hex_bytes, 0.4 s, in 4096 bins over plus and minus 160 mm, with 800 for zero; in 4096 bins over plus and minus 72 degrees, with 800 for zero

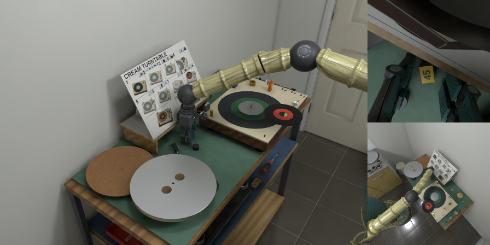R 8 1004 1218, 1 100 -1, 41 0 91, 43. Base. Camera 1042, -1 60 80, 100 1 0

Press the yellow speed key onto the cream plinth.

80080680E800800800F8A800800800
